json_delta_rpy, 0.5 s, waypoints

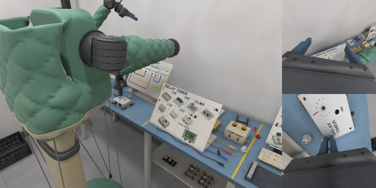R 541 251 54, 0 0 -100, -96 29 0, 8. L 728 245 656, 74 -45 -51, -56 -82 -9, 110. Base. Camera -373 -815 840, 65 59 -49, 67 -74 -1

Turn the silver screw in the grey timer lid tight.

{"right": {"position": {"x": 0.4, "y": 0.1, "z": -0.6}, "rotation": {"roll": -0.1, "pitch": 0.0, "yaw": -64.2}, "grip": 0.00}, "left": {"position": {"x": 0.1, "y": -0.4, "z": 0.0}, "rotation": {"roll": 0.1, "pitch": -0.1, "yaw": 0.0}}, "base": {"forward": 0.2, "left": 0.2, "turn_left": 0.0}}
